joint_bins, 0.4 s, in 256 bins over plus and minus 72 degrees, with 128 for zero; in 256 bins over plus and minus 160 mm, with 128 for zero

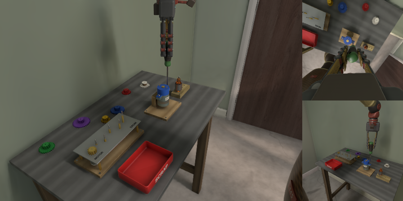R joints 32 28 24 68 0 60 -41, 619 -359 261, 0 0 -100, 16 -99 0, 33. Torso joints 260. Camera 440 419 550, 26 -80 -55, -96 -29 -3

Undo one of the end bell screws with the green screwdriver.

128 128 128 128 128 128 43 0 128
